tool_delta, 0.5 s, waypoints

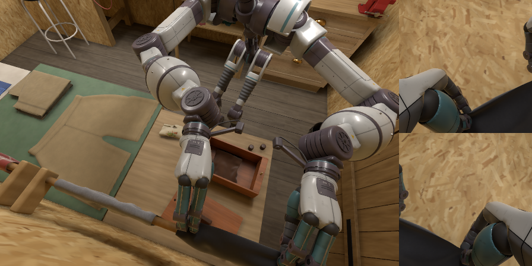R -3 413 29, -7 58 -81, -19 -81 -56, 0, tips 19 51 151, 25 68 154, 6 67 152. L 173 417 -31, -40 55 -73, 17 83 53, 0, tips 22 -54 151, 29 -73 154, 6 -71 152. Camera 1690, 2 88 48, 100 -2 0

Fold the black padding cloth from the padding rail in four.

R504501482t507529487i503478490m500494497 L503498482500500500500t503473487i500520492m501506497
